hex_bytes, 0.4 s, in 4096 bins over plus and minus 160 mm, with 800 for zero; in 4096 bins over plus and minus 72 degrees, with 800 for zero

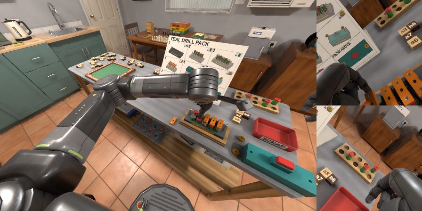R 443 265 200, 0 100 0, 47 0 88, 14, tips 15 26 124, 15 66 125, 6 44 75, -10 40 66, -21 39 60. L 177 359 291, 0 100 0, -58 0 -82, 26, tips 15 -18 124, 15 -75 125, 6 -43 66, -10 -41 59, -22 -41 53. Base. Head 18 40. Camera 417, -3 73 68, 100 4 0

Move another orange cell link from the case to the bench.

800800800800800800DAB8008008008008008008008008008008008008008008006C787D69A800800800E148008008008008008008007F37E58017EE7DF7FB7F17E3800800800800800
